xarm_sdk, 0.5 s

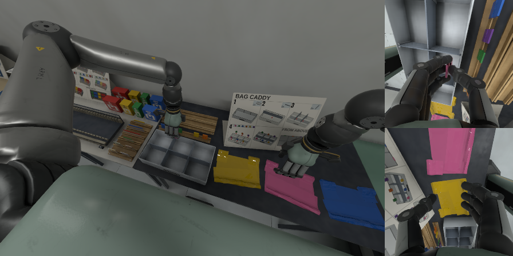R 400 -264 932, 0 0 -100, -100 0 0, 50, tips 0 -35 145, 23 33 146, 0 33 146, -23 33 146. L 437 210 874, -18 0 -98, 98 -1 -18, 0, tips 0 7 144, 23 -3 145, 0 -10 147, -23 -2 145. Base. Head 17 54. Camera 124 22 1423, 55 17 -82, 29 -96 0
right.set_servo_cartesian([400.0, -264.2, 932.4, 179.9, -0.1, -90.2])
right.set_gripper_position(335)
right.move_thumb(0.0, -34.7, 144.9)
right.move_index(23.0, 32.7, 146.4)
right.move_middle(0.0, 32.7, 146.4)
right.move_ring(-23.0, 32.7, 146.4)
left.set_servo_cartesian([436.8, 210.4, 874.3, -169.8, 0.1, 89.4])
left.set_gripper_position(0)
left.move_thumb(0.0, 7.2, 144.3)
left.move_index(23.0, -2.6, 144.7)
left.move_middle(0.0, -10.0, 147.1)
left.move_ring(-23.0, -1.7, 144.6)
base.move(0.0, 0.0, 0.0)
head.move(17.1, 54.5)

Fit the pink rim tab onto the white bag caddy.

right.set_servo_cartesian([400.0, -264.4, 932.2, 179.9, -0.2, -90.2])
right.set_gripper_position(336)
right.move_thumb(0.0, -35.2, 144.3)
right.move_index(23.0, 32.6, 146.6)
right.move_middle(0.0, 32.6, 146.6)
right.move_ring(-23.0, 32.6, 146.6)
left.set_servo_cartesian([335.0, 260.1, 872.4, -168.8, 0.0, 88.4])
left.move_thumb(0.0, 1.4, 142.0)
left.move_index(23.0, -2.9, 144.8)
left.move_middle(0.0, -2.5, 144.1)
left.move_ring(-23.0, -2.1, 144.8)
head.move(17.0, 54.6)
